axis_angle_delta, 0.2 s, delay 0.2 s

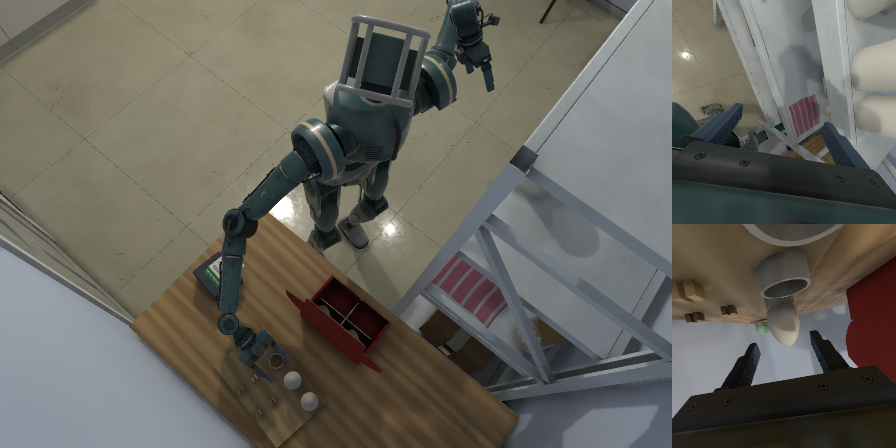R 446 -622 88, 90 25 -35, -26 96 1, 70. L 155 283 536, 51 19 -84, 84 -31 44, 110. Base. Camera 624 -672 1671, -27 28 -92, 59 81 7

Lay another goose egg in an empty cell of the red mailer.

right position: 0.0 0.0 -0.5; rotation: 0.15 -0.81 -0.57 0.6
left position: 0.0 0.0 0.0
base: 0.0 0.0 0.0
